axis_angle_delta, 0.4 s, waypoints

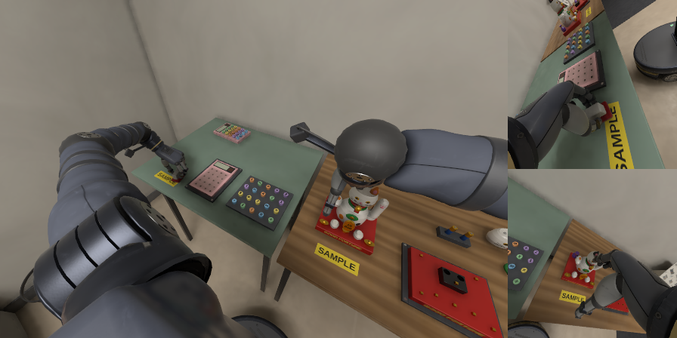R 433 85 270, 0 0 -100, 100 0 0, 96, tips 15 -12 123, 21 106 124, 4 106 125, -13 107 122, -28 104 102. L 301 687 26, 0 0 -100, -48 88 0, 22, tips 15 -27 124, 24 -65 125, 6 -64 125, -10 -40 66, -22 -39 60. Base. Camera 111 56 599, 53 49 -69, 67 -74 0

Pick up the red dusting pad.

right position: 0.0 0.0 0.0
left position: 0.5 -1.2 2.6; rotation: 0.01 0.01 -1.00 3.5; gripper: 2.0; thumb: 0.0 0.0 0.0; index: 0.0 0.6 0.0; middle: 0.0 0.0 0.0; ring: 0.0 0.0 0.0; little: 0.0 0.0 0.0
base: 0.0 0.0 0.0
